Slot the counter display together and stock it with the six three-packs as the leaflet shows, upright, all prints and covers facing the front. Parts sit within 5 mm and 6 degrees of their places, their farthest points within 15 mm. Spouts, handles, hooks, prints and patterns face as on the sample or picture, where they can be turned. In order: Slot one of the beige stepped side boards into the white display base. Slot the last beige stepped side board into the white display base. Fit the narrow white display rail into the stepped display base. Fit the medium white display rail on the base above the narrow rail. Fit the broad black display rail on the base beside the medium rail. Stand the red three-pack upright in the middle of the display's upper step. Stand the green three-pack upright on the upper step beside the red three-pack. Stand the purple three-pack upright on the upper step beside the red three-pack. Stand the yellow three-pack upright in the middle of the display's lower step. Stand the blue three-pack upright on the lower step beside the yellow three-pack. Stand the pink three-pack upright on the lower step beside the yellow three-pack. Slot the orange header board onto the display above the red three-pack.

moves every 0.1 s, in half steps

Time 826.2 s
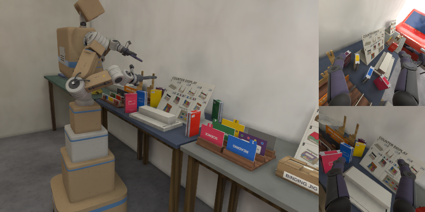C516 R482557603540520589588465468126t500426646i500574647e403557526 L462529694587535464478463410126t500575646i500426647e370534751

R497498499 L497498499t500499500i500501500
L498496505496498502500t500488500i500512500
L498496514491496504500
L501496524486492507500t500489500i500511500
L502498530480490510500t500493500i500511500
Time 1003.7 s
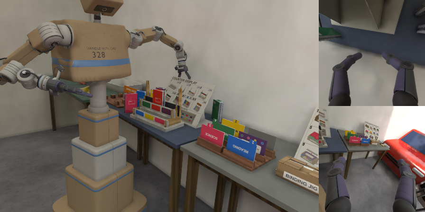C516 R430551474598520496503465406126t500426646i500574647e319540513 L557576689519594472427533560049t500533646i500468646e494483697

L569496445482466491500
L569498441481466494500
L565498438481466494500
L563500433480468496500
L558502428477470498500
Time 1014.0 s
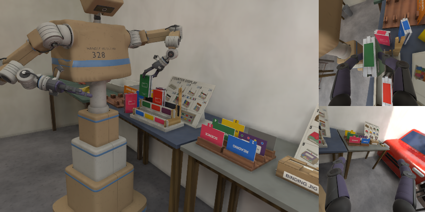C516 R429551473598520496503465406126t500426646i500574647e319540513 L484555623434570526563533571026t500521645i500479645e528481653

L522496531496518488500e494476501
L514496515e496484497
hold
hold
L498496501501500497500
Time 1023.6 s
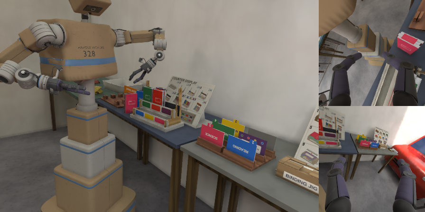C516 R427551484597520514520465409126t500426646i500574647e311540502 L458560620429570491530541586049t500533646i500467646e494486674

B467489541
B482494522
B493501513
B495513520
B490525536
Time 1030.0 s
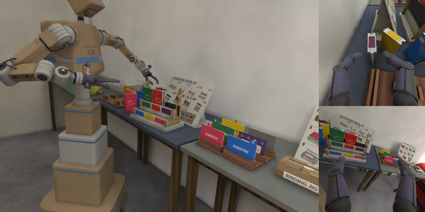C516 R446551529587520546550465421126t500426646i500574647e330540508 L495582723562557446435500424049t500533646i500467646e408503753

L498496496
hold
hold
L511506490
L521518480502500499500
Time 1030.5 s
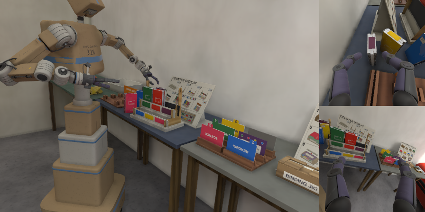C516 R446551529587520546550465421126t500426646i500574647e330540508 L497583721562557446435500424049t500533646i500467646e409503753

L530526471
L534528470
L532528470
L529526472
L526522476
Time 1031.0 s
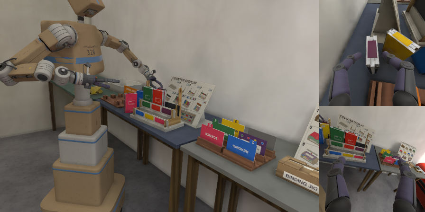C516 R446551529587520546550465421126t500426646i500574647e330540508 L505591714562557447435500424049t500533646i500467646e419510749

L519516479
L512508487
hold
L499498498
Lt500495500i500505500
hold
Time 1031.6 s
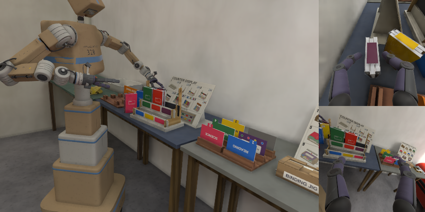C516 R446551529587520546550465421126t500426646i500574647e330540508 L508594712562557447435500424048t500533646i500468646e423513746

Lt500495500
L497496499t500495500i500505500
Lt500495500i500505500
Lt500495500i500505500
Lt500495500i500505500
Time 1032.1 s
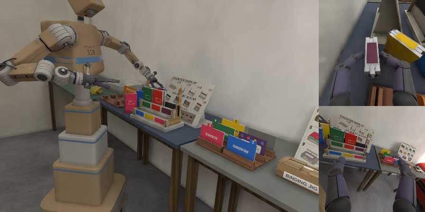C516 R446551529587520546550465421126t500426646i500574647e330540508 L508594712562558447435500424032t500524646i500476646e422513747

Lt500494500i500505500
Lt500497500i500505500
Lt500493497i500510497
Lt500481491i500529487
Lt500469483i500543474
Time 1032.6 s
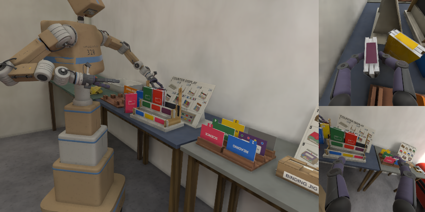C516 R446551529587520546550465421126t500426646i500574647e330540508 L508594712562558447435500424026t500521646i500479646e422513747

Lt500467481i500546470
Lt500467482
Lt500468483
Li500547470
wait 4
L498494501
hold
hold
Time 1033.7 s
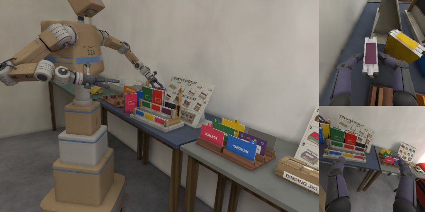C516 R446551529587520546550465421126t500426646i500574647e330540508 L508594712562558447435500424024t500519645i500479646e422512747

hold
L497484499
L496470497
L497464499
L497468499
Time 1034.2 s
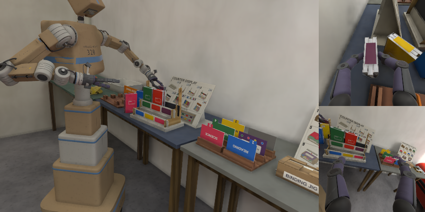C516 R446551529587520546550465421126t500426646i500574647e330540508 L508589712562558447435500424024t500519645i500479646e421510748

L496478497
L497490499
hold
hold
hold
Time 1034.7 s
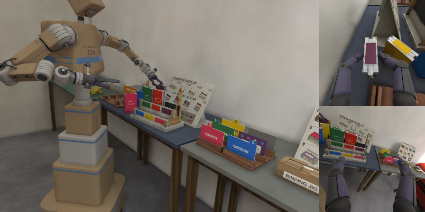C516 R446551529587520546550465421126t500426646i500574647e330540508 L508587712562558447435500424024t500519645i500479646e420509749

hold
L508474498503504496500
L522450496505508493500
L538428490508512489500
L546414484510514488500
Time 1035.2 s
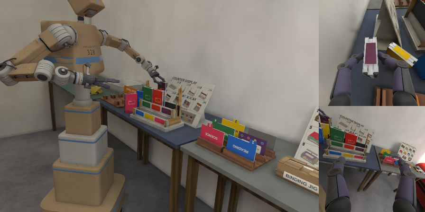C516 R446551529587520546550465421126t500426646i500574647e330540508 L512579711562556446431506428024t500519645i500479646e421506749

L548406480508512489500
L550402475506510490500e522470491
L549400469503508492500e532470488
L547402463501506493500e531474487
L545406455501506493500e534474483
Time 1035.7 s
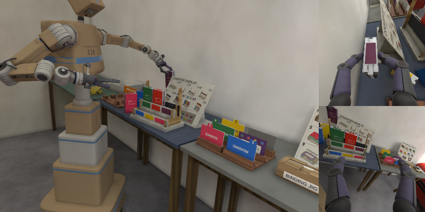C516 R446551529587520546550465421126t500426646i500574647e330540508 L526555705562554443426515435024t500519645i500479646e427499746

L542408450499504494500
L540410442498504492500
L537416435
L537422426497502495500
L537426421497502495500t500469484i500547469
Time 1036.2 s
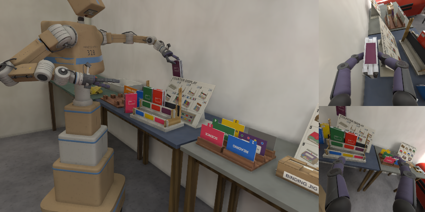C516 R446551529587520546550465421126t500426646i500574647e330540507 L537533689562550440425518437024t500519645i500479646e437493740

L533434414498502492500
L529442410498502492500
L522454402496500493500
L518464397497500495500
L512476394497500495500
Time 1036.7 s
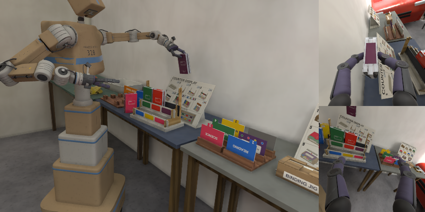C516 R446551529587520546550465421126t500426646i500574647e330540508 L545520664564546438425521437024t500519645i500479646e448489729

L504484393495498494500e536520455
L497494392494496492500e535538453
Re504498498 L490500391494496492500e532550453
L481506391491496491500e527558451
L473510393491494491500e521566449
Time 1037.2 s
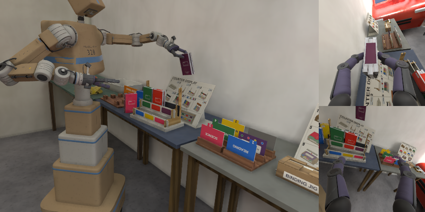C516 R446551529587520546550465421126t500426646i500574647e330540508 L545519635568538438428522434024t500519645i500479646e456499716

L463510395491492491500e517574445
L455510402489492492500e511578441
L446512406490492494500e503584438
L442510411491492496500e496580435
L433510415490492498500e490574431
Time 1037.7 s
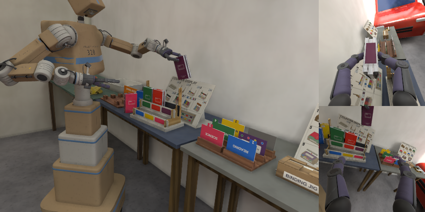C516 R446551529587520546550465421126t500426646i500574647e330540508 L533523608575529440434520428024t500519645i500479646e458519700

L429512421492492502500e487562435
L428526427495494507500e485556434
L436546436498498514500e480552438
L466570454502502521500e481540449
L496588475506504526500e479534454
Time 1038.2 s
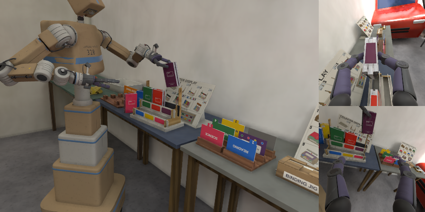C516 R446551529587520546550465421126t500426646i500574647e330540508 L518534590573535442435511425024t500519645i500479646e454533684

L516592492512504528500
L522586500514504529500
L517566503513504525500
L509540504509504518500
L503516505504502509500
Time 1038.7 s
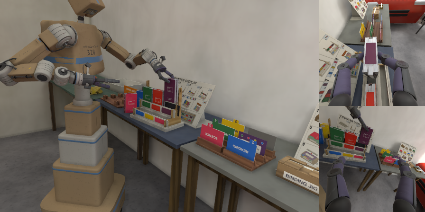C516 R446551529587520546550465421126t500426646i500574647e330540508 L522555589561556444431503428024t500519645i500479646e453535676

hold
hold
hold
L498496501
hold
hold
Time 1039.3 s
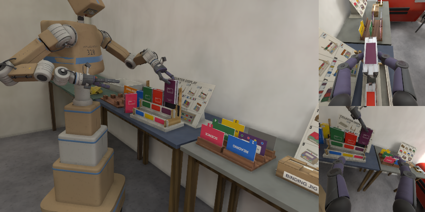C516 R446551529587520546550465421126t500426646i500574647e330540508 L523555589560558445431503428024t500519645i500479646e453534675

hold
hold
hold
L496496506
L497498508
L498498505
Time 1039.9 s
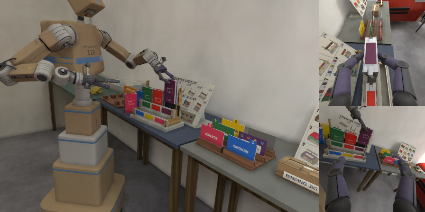C516 R446551529587520546550465421126t500426646i500574647e330540508 L522555589560558445431503428024t500519645i500479646e453534675

hold
hold
L497496504t500470485i500547468
L495498507
L493500508498500501500
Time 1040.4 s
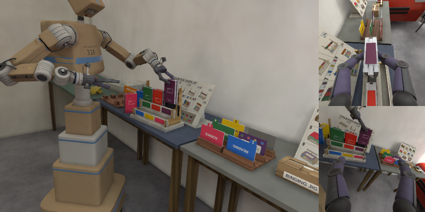C516 R446551529587520546550465421126t500426646i500574647e330540508 L522556590560558445431503428024t500519645i500479646e453535676

L493500508
L493500508
L494500510499500498500
L495502507
L496504504
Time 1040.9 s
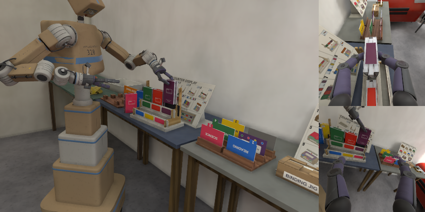C516 R446551529587520546550465421126t500426646i500574647e330540508 L521557591560557444431502428024t500519645i500479646e452537678

L496504502
L497504504
L497504504
L497506504
L499506503
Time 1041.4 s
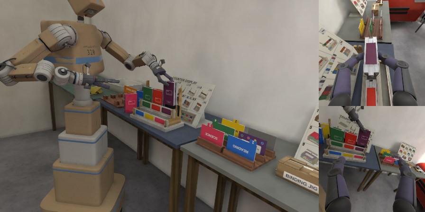C516 R446551529587520546550465421126t500426646i500574647e330540508 L521559591560557444431502428024t500520645i500479646e451538678

L499506503
L500508504
L499496503
L498494501
hold
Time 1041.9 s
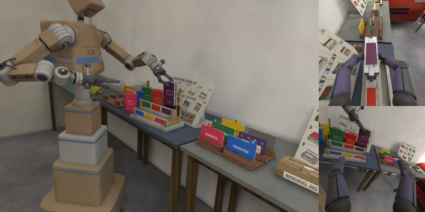C516 R446551529587520546550465421126t500426646i500574647e330540508 L521559591560557444431502428024t500520645i500480645e451538678

hold
hold
hold
L501494502500500504500
L504490500501502506500
L505486497504502507500
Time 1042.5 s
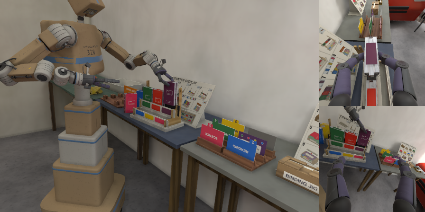C516 R446551529587520546550465421126t500426646i500574647e330540508 L522559591558559444430501428024t500520645i500480645e452536677

L506486499504502507500
hold
hold
hold
hold
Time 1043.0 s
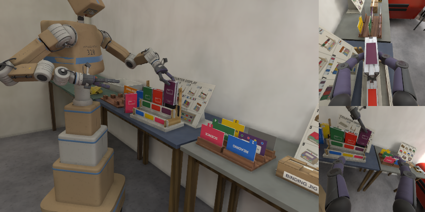C516 R446551529587520546550465421126t500426646i500574647e330540508 L523558590556561444430500429024t500520645i500480645e453534675

hold
L495496503
L491496504498502496500
L490498507497502495500
L491498509495502494500
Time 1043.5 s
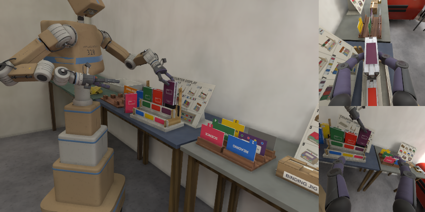C516 R446551529587520546550465421126t500426646i500574647e330540508 L521558591557559443429501430024t500520645i500480645e452535676

L492498506
L496502504
L498504501
L498506501
L497506504
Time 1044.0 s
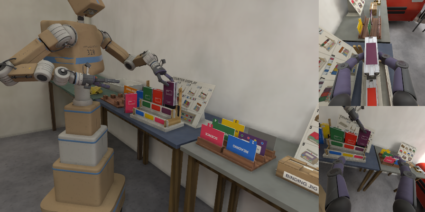C516 R446551529587520546550465421126t500426646i500574647e330540508 L521559591558558442429500430024t500520645i500480645e451537678

L498506505
L501508506
L498496501500500500500
hold
hold
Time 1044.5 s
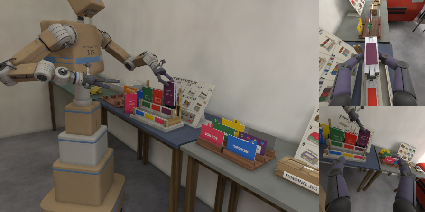C516 R446551529587520546550465421126t500426646i500574647e330540508 L521559591558557442429500430024t500520645i500480645e451538678

hold
hold
hold
L504490498504500504500
L509482496506500508500
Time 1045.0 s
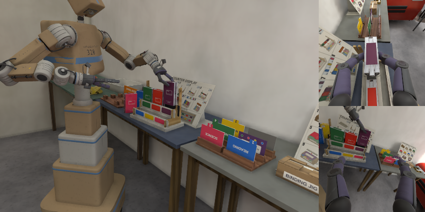C516 R446551529587520546550465421126t500426646i500574647e330540508 L522558591556560443429501430024t500520645i500480645e452537677

L507484496504500507500
hold
hold
hold
hold
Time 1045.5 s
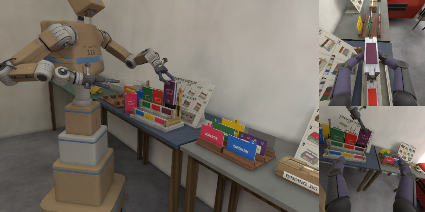C516 R446551529587520546550465421126t500426646i500574647e330540508 L522558590555562444429499430024t500520645i500480645e453534674

hold
hold
L496496502
hold
L496496502
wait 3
L496496504499500498500
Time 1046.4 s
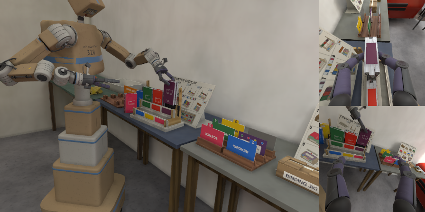C516 R446551529587520546550465421126t500426646i500574647e330540508 L522558590555561444429499430024t500520645i500480645e453534674

L492496506497500495500
L491498509495500494500
L493500508496500496500
L495502507
L497502504499500498500
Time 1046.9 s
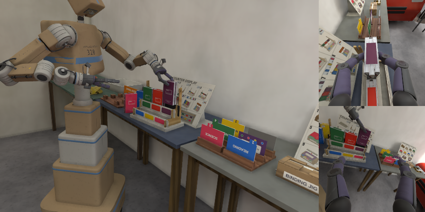C516 R446551529587520546550465421126t500426646i500574647e330540508 L521558591557558442429500430024t500520645i500480645e451537677

L499504503
L499506503
L500506504
L500508504
L496496502
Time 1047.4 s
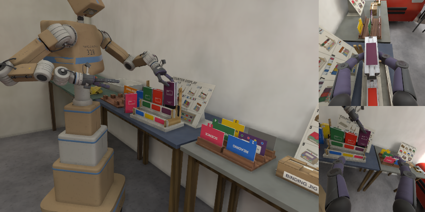C516 R446551529587520546550465421126t500426646i500574647e330540508 L521560591558557442429500430024t500520645i500480645e451538678

hold
hold
hold
hold
hold
L504490498502500504500
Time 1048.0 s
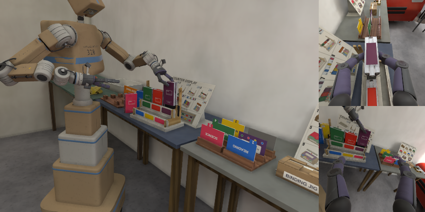C516 R446551529587520546550465421126t500426646i500574647e330540508 L521559591557558442429500430024t500520645i500480645e451538677

L506484495506502508500
hold
L498492501
hold
hold
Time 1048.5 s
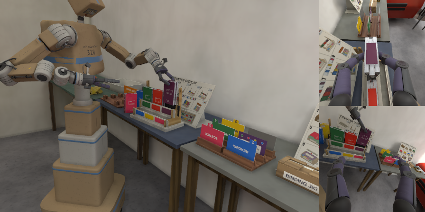C516 R446551529587520546550465421126t500426646i500574647e330540508 L522558590555561443428500430024t500520645i500480645e453534674

hold
hold
L497496504497500499500
L493498508496500496500
L491500509493500495500
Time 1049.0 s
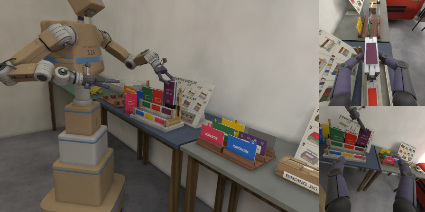C516 R446551529587520546550465421126t500426646i500574647e330540508 L522558591556559442428500430024t500520645i500480645e452535676

L493502508496500496500
L496504504
L496504502
L496506502
L499506503
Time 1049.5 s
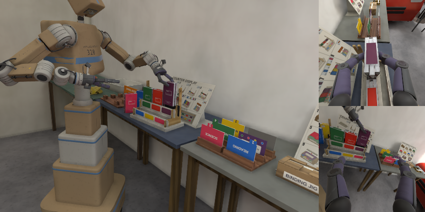C516 R446551529587520546550465421126t500426646i500574647e330540508 L521560591557558441428500430024t500520645i500480645e451538677

L500504504
L500504504
L500506504
L500506504
L498506505
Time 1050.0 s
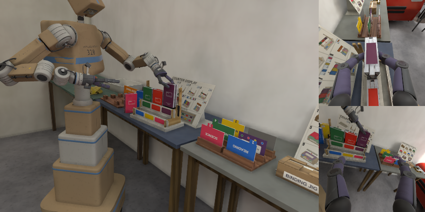C516 R446551529587520546550465421126t500426646i500574647e330540508 L522562592557558441428500430024t500520645i500480645e450538678

L497506504
L496506502
L498508501
L498508501
L497506504
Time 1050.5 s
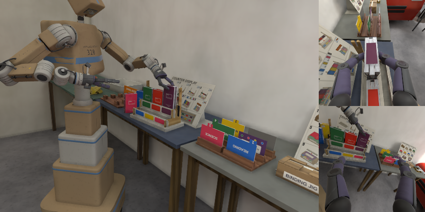C516 R446551529587520546550465421126t500426646i500574647e330540508 L522565591557558441428500431024t500520645i500480645e449540678

L497506504
L497508504
L496508502
L497508504
L499506503
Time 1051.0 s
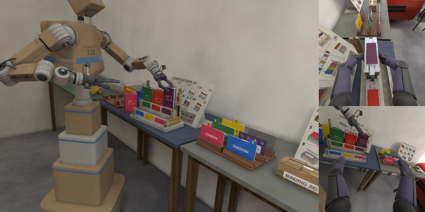C516 R446551529587520546550465421126t500426646i500574647e330540508 L522568592557558441428500430024t500520645i500480645e449541678

L499506503t500468484i500546470
L496506502
L496508502
L497508504
L497508504
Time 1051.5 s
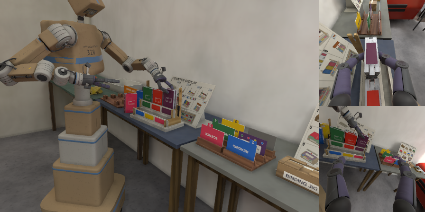C516 R446551529587520546550465421126t500426646i500574647e330540508 L522571592557558441428500430024t500520645i500480645e448542678

L499508503
L499506503
L496506502
L497508504e501498502
L497508504e503498501
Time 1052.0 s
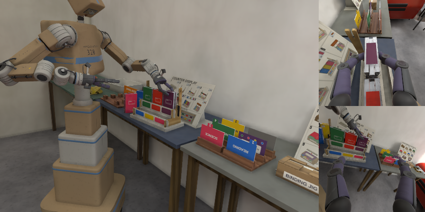C516 R446551529587520546550465421126t500426646i500574647e330540508 L522574592557558441428500430024t500520645i500480645e447542679

L499506503
L499508503
L496508502
L496506502
hold
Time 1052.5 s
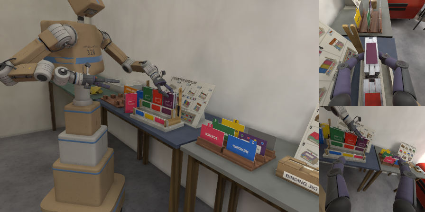C516 R446551529587520546550465421126t500426646i500574647e330540508 L522577592557558441428500430024t500520645i500480645e447543678

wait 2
Lt500478491i500533484
L498498501t500495499i500509498
Lt500502500i500499500
Lt500503500i500497500
Lt500506500i500495500
Lt500506500i500494501
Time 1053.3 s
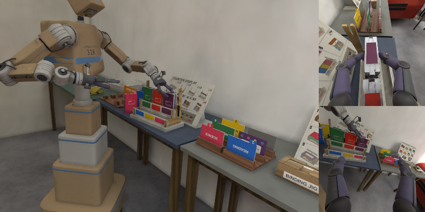C516 R446551529587520546550465421126t500426646i500574647e330540508 L522577592557558441428500430033t500525646i500476646e447543678

hold
L496492504
L490480512
L485466519
L480456523
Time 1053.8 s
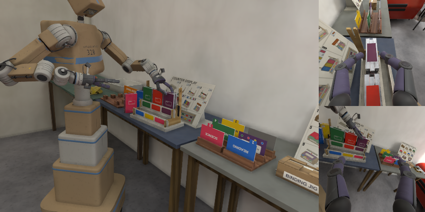C516 R446551529587520546550465421126t500426646i500574647e330540508 L520572594557558441428500430040t500529646i500472647e447543681

L479454524t500506500i500494500
L485454528499502498500t500518500i500482500e505492524
L496456533498504496500t500529500i500471500
L515456544499510494500t500528500i500469500
L529458553500512491500t500520499
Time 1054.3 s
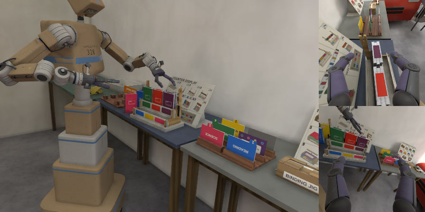C516 R446551529587520546550465421126t500426646i500574647e330540508 L520561602556555438425502434099t500558646i500443648e448541688

L530464552500512491500t500510500
L522472540498510492500t500504500
L511482521
hold
hold
